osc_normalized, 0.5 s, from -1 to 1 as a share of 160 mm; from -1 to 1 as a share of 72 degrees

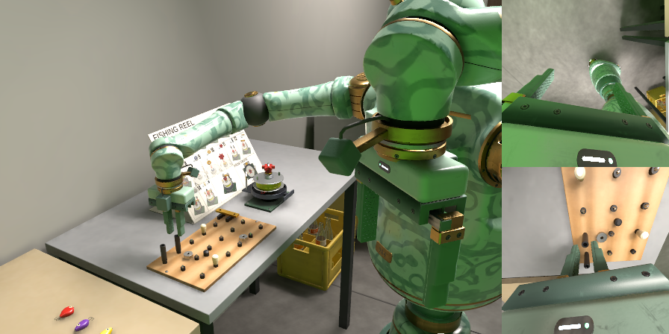R 554 -333 83, -1 0 -100, -76 65 0, 22. L 391 372 401, 0 0 -100, 0 -100 0, 110. Base. Camera 639 707 670, -25 -89 -38, -96 29 -4

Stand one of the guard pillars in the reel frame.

[-0.002, -0.005, -0.161, 0.008, -0.004, 0.000, 0.59, 0.000, 0.000, 0.000, 0.000, 0.000, 0.000, -1.00, 0.000, 0.000, 0.000]
